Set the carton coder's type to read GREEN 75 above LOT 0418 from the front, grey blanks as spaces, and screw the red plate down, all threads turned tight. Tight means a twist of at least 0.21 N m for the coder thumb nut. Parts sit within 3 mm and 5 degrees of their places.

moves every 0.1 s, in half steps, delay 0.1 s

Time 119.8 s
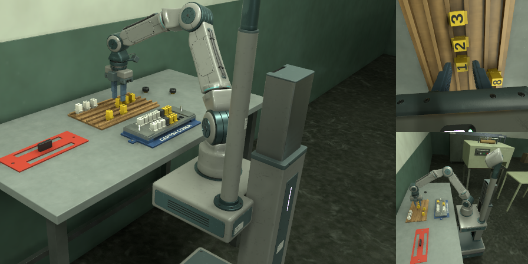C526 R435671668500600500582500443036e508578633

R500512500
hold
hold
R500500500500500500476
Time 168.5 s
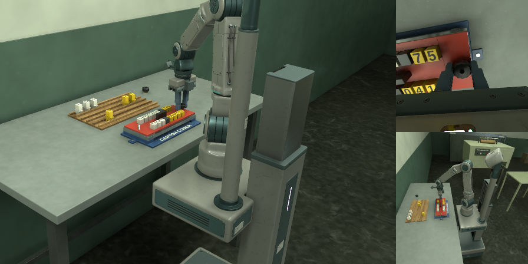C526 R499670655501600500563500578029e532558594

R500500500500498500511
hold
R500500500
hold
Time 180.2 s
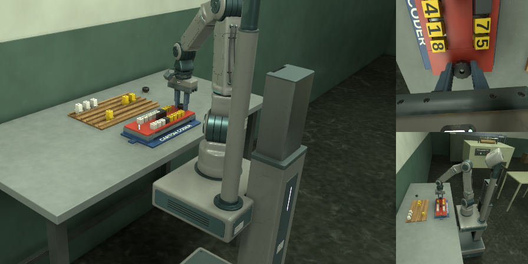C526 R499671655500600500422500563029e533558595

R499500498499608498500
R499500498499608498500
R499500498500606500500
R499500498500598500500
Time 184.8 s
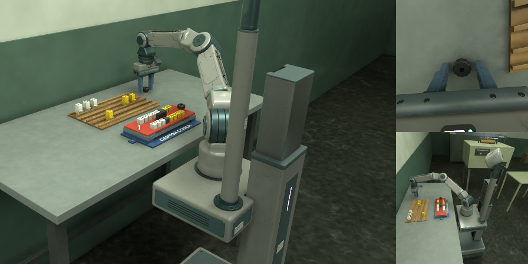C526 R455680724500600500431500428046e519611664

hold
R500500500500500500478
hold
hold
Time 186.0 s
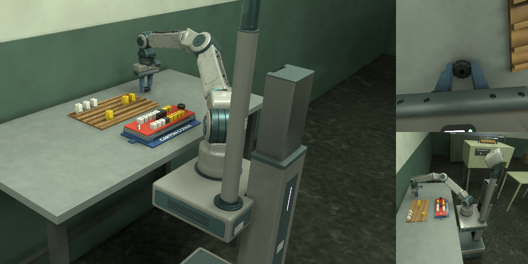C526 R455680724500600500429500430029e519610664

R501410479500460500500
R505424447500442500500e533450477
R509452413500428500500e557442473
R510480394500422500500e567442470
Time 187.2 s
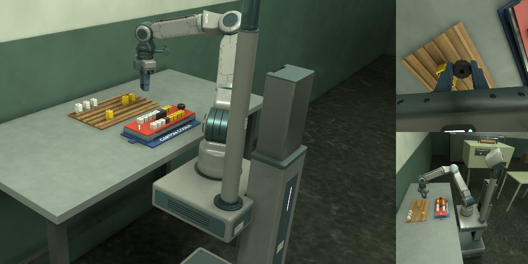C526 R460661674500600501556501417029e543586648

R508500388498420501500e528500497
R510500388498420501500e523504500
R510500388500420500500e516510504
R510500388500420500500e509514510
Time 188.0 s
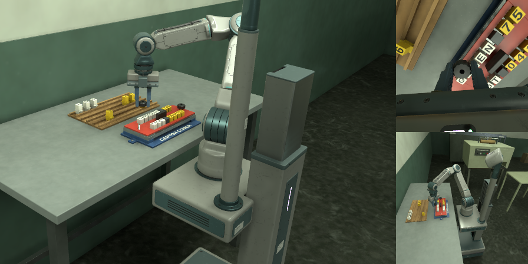C526 R464661628500600500599500515029e549588649

R509502400498422501500
R508504417498432501500
R504506435498446501500
R504508458498470501500
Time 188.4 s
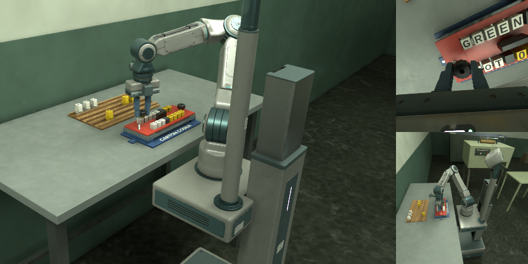C526 R466661608500600500577500564029e542591653

R502510477
R501506489500500500500
hold
R500500500
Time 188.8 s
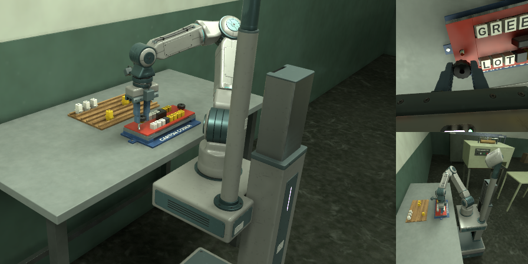C526 R467663602500600500568500574029e538592654

hold
hold
hold
R499500502
R495502505
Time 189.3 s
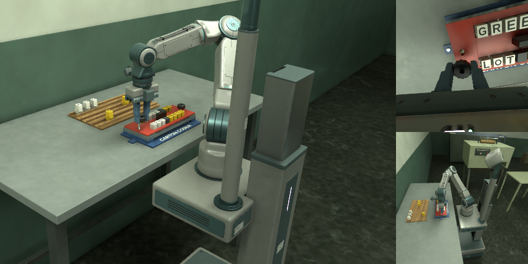C526 R467663602500600500568500573029e538592653

R494504508
R494506508499500498500
R494506508
R492506508
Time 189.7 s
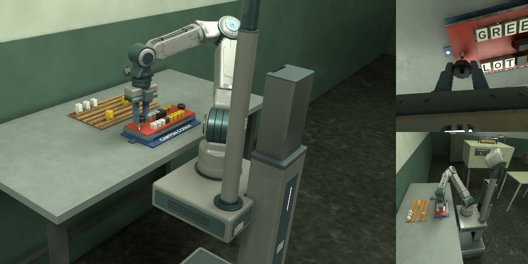C526 R466663604500600500568500574029e537592654

R492506508
R494506508
R497508505
R501508502
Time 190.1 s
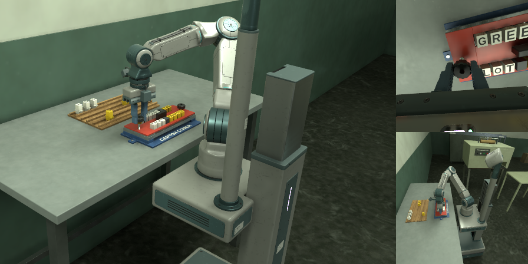C526 R464665605501600500568500573029e536593654

R500510500
R500510500
R500510500
R500510500
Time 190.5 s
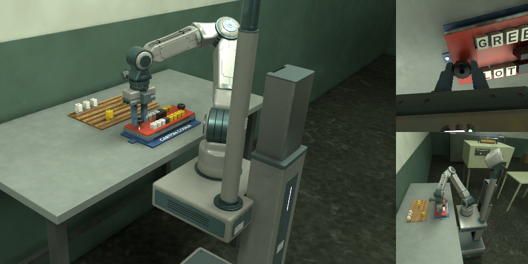C526 R464667606501600500568500573029e536593655

R500510500
R500510500
R500508500
R500508500
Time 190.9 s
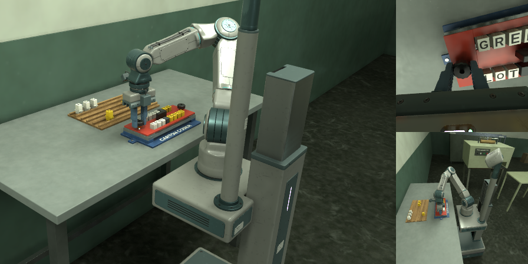C526 R464669605501600500568500573029e535594655

R500508500
R500510500
R500500500
hold
hold
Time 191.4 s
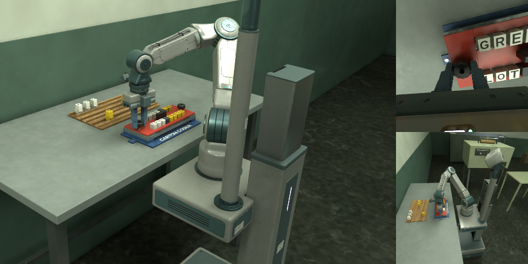C526 R464669605501600500568500573029e535594655

hold
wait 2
R500500500500546500500
R500502500500594500500
R500502500501618498500
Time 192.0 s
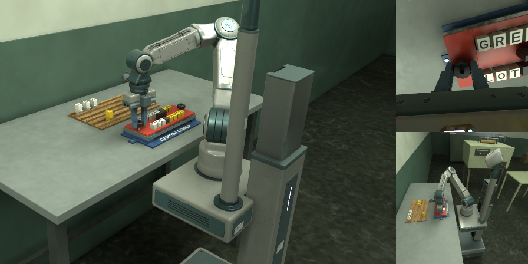C526 R464669605501600499575500566029e536592654

R501502502501620498500
R499502502501620498500
R499500502501620498500
R499500502501618498500
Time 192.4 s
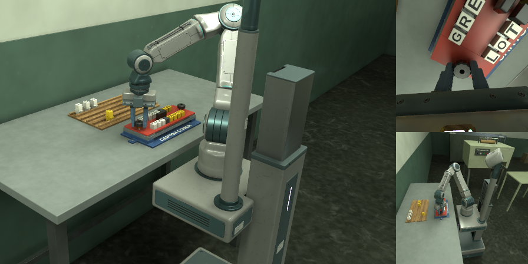C526 R464669605500600499599500489029e539578639

R499500502501620498500
R499500502501620498500
R499500502501620496500
R499500502499618496500
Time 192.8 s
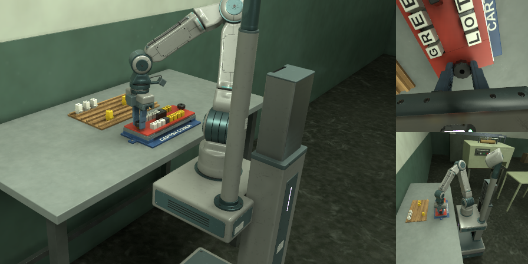C526 R464670605500600500558500419029e539566620

R499500504499618498500
R499500504501620498500
R499500504501620498500
R497500505499620498500
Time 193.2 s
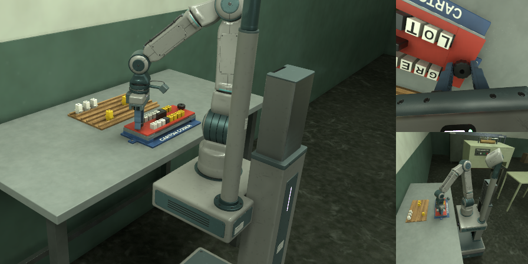C526 R464670605500600499479499402029e535559600

R497500505500620500500
R497500505502618499500
R497500505502618499500
R497500505501620498500
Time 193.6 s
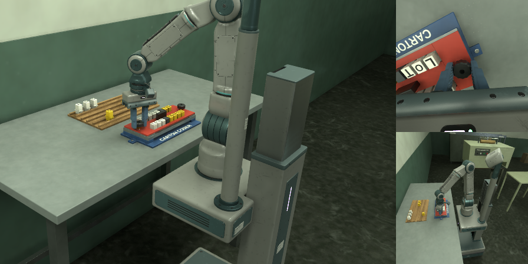C526 R464670605500600499413500450029e532557589

R497500505499620498500
R497500505499618498500
R499498504502618499500
R499498504501620498500
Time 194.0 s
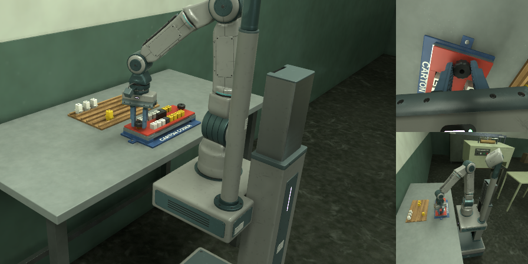C526 R464670605501600499405501531029e531557587

R499498504499620498500
R497498505499620498500
R497498505499612498500
R497498505499572498500
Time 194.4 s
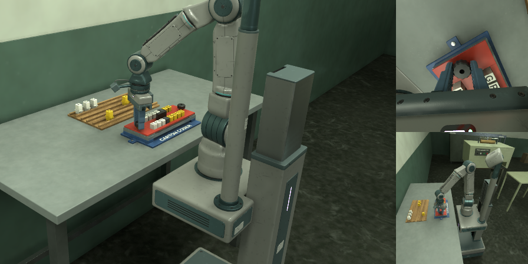C526 R464670605500600499460501591029e531557587

R497498505500530500500
hold
hold
R501500502500500500500
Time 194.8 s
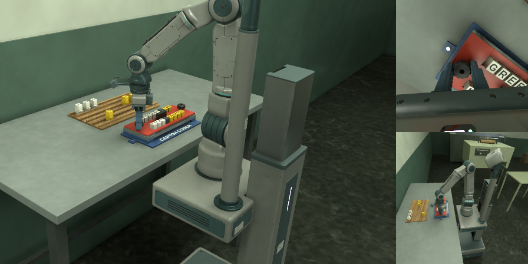C526 R464670605501600499491501600029e531557587

hold
hold
hold
R500500500500500500500
hold
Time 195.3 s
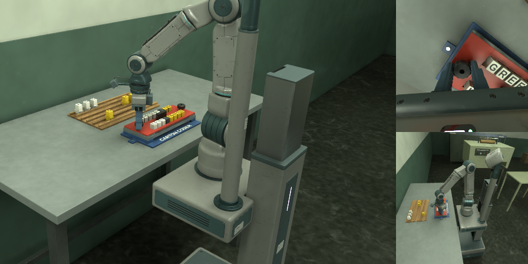C526 R464670605501600499492501600029e531557587

hold
hold
R500500500500498500511
hold
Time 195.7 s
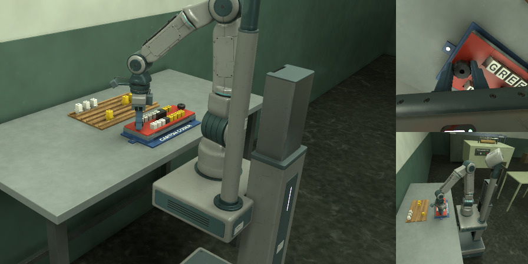C526 R464670605501600499492501600035e531557587

hold
R501500502500470500500
R499498504500426500500
R497498505500396500500
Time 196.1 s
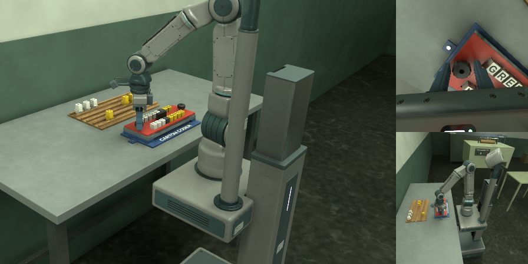C526 R464670605501600499478501598040e531557587

R499500502500386500500e499500502
R500500500500386500500
R502500499500386500500e505500513
R500500500499386502500
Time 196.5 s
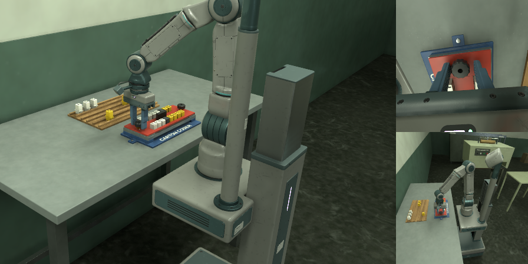C526 R464670605501600500415501553040e531557588

R500500500499384502500e510504530
R500500500500384500500
R502500499500386500500
R501500498500386500500
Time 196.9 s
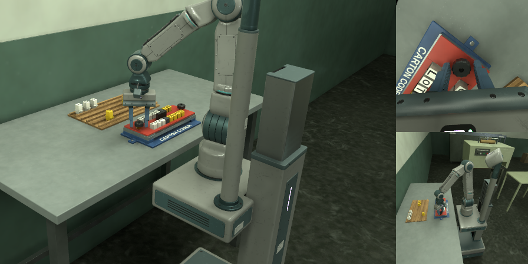C526 R464670605501600500403501475040e533558594

R500500500498386501500e522526600
R500500500500386500500
R500502500501386502500
R502502499501386502500
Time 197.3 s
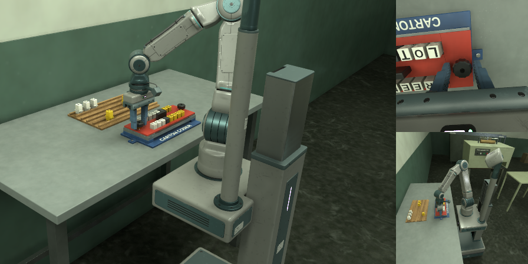C526 R464670606501600500451500413040e537563613

R499500498498386501500e507552599
R499500498498388501500
R500500500498388501500
R502500499501386502500
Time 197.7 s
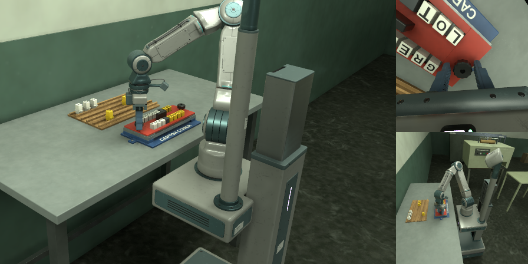C526 R464670605501600499528499404040e539573632

R500500500501386502500e490568581
R500500500501386502500
R499500498500386500500
R499502498500386500500
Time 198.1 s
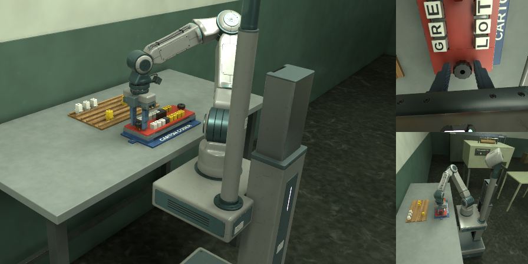C526 R464670606500600499589499454040e537586649

R500500500498386501500e479576555
R500500500498386501500
R500500500499386502500
R500500500501414502500
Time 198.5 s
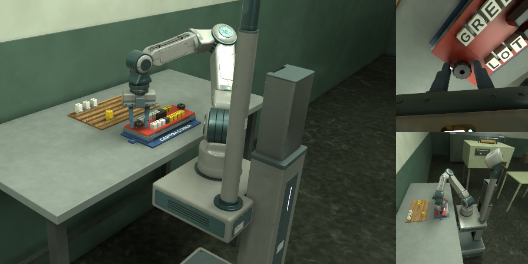C526 R464670605501600499595499532040e533601660

R502500499500458500500
hold
R500500500500500500484
R500500500
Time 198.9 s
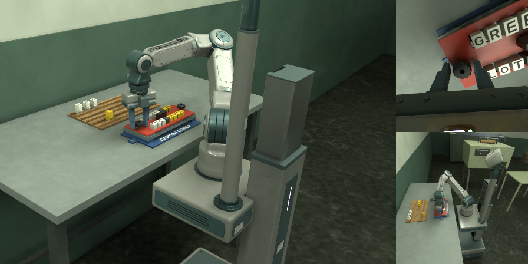C526 R464670605501600500582500558040e531607663

R500500500500500500500
hold
hold
hold
hold
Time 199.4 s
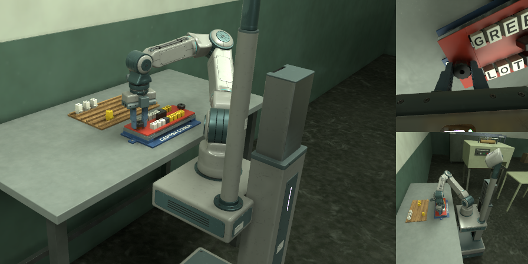C526 R464670605501600500582500558029e531607663

R500500500500530500500e505488495
R500500500500574500494
R500500500502606499500
R500500500501618498500
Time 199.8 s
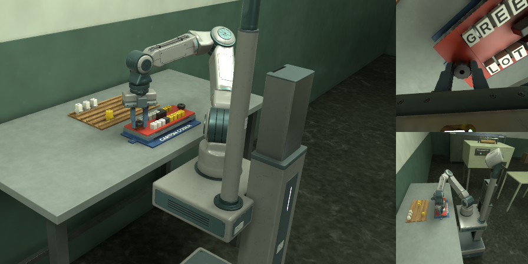C526 R464670605500600499596500529029e532604662

R500500500501620498500e521426445
R500500500501620498500
R500500500501618496500
R500500500501618496500e508428428
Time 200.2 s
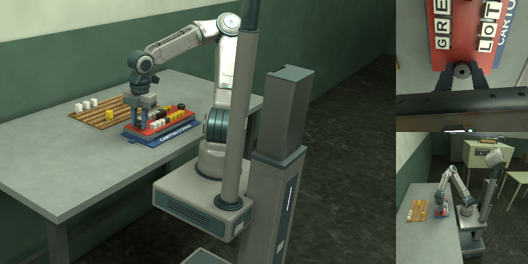C526 R464670605500600499585500448029e537589651

R498500501501620496500
R499500502499620496500
R499500502499620498500
R499500502499618498500e495444410
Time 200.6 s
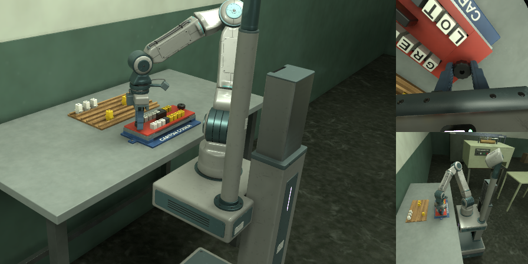C526 R464670605500600499519499402029e539574635

R499500502501618498500
R499500502499620498500
R499500502499620498500
R499498504501618498500e479470402
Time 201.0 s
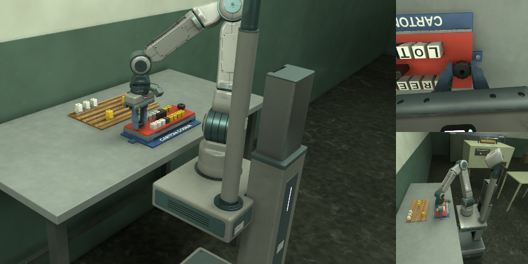C526 R464670605500600499439500421029e538563615

R499498504499618498500
R497498505499620498500
R497498505501620498500
R497498505501618498500
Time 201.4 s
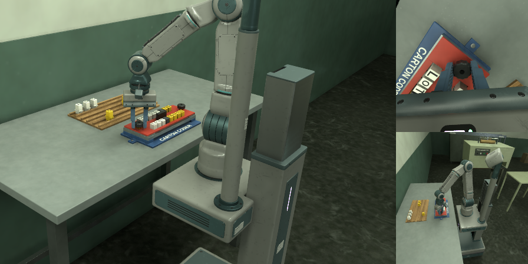C526 R464670605500600499400500492029e534558596

R499498504501618498500
R499498504501618498500
R499498504501620498500
R499498504499618498500
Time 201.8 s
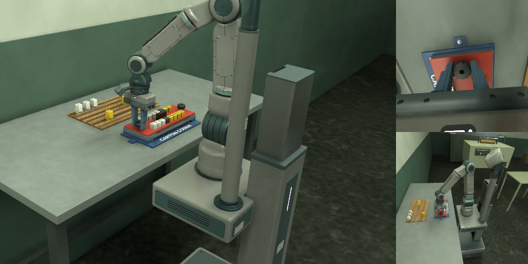C526 R464670605500600499427501569029e531557588

R499498504499590498500
R499498504499544498500
hold
hold
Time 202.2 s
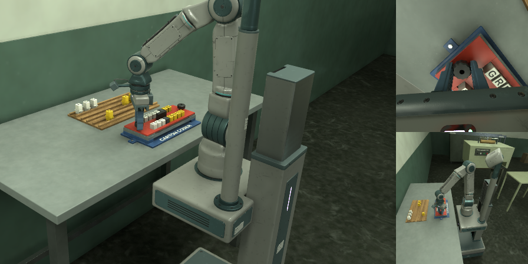C526 R464670605500600500470501596029e531557587

R501500502500500500500
hold
hold
hold
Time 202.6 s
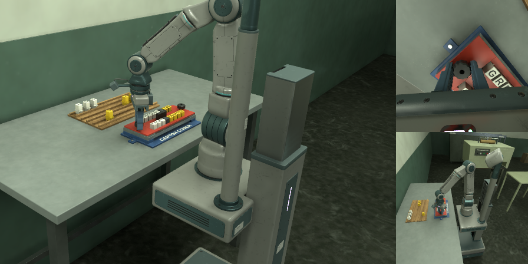C526 R464670605500600500471500596029e531557587

R500500500500500500500
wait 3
R500500500500500500500
hold
hold
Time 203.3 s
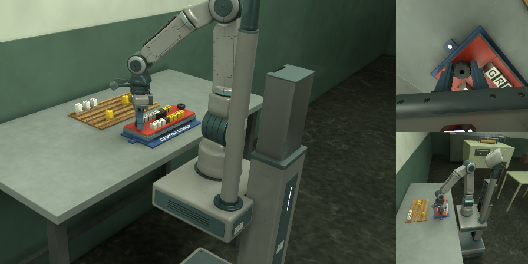C526 R464670605500600500472500596029e531557588

hold
hold
R500500500500500500511
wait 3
R501500502500476500500
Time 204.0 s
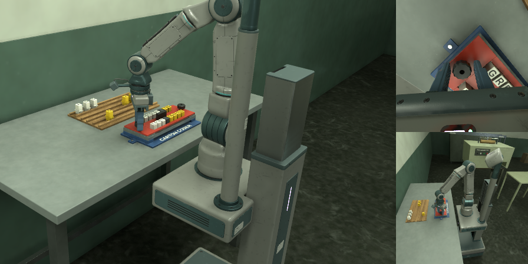C526 R464670605500600500472500596040e531557588

R499498504500436500500
R499498504500408500500
R499498502500394500500e499500504
R500500500500388500500
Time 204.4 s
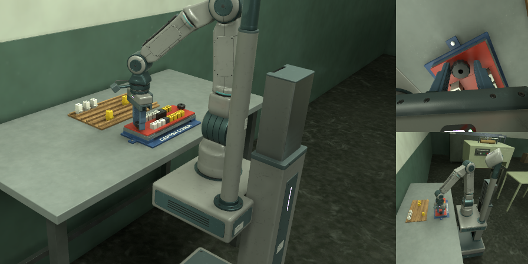C526 R464670605500600500439501580040e531557589

R500500500500386500500
R502500499500386500500
R500500500500386500500
R501500498500386500500
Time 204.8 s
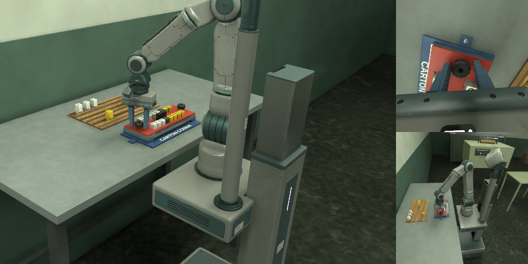C526 R464670605501600500401501513040e533558594

R500502500498386501500
R500500500498386501500
R500500500498386501500
R499500498501386502500
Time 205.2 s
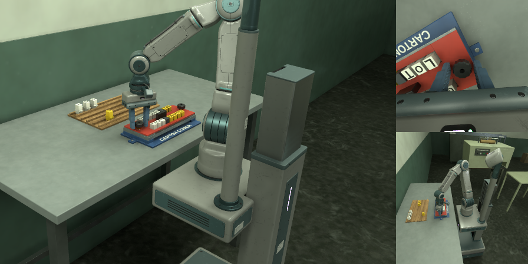C526 R464670605501600499422500437040e537562613

R502500499501386502500e509552597
R502500499500386500500
R500500500500386500500
R500502500498386501500
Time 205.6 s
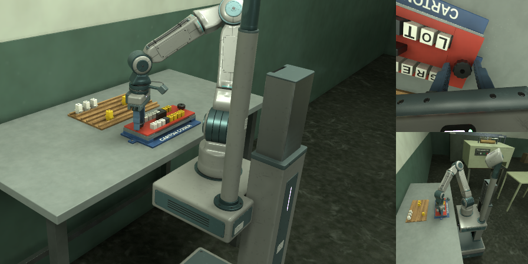C526 R464670605501600500492500400040e539572632

R501500498498386501500e491568579
R500500500499388502500
R500500500501386502500
R500502500501386502500e481572561
